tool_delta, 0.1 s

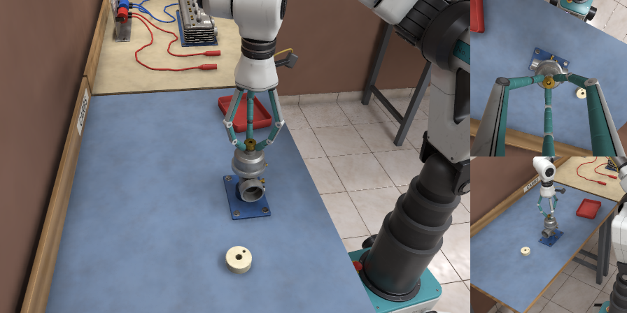R 51 484 602, 0 100 0, 5 0 -100, 20, tips 0 -16 199, 14 9 199, -15 8 199. Camera 647, 3 66 75, 100 -4 0

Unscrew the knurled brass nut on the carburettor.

R499500500500500456485t500515495i483489493m517491493
